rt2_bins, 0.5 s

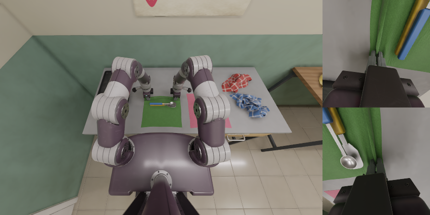R 490 -114 813, 1 0 -100, 100 -1 1, 8. L 491 106 813, 1 0 -100, -100 1 -1, 8. Base. Head 0 62. Camera 7 0 1562, 47 0 -88, 0 -100 0

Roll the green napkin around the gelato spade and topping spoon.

0 125 128 141 128 109 130 235 124 128 142 128 109 128 233 128 128 128 128 128
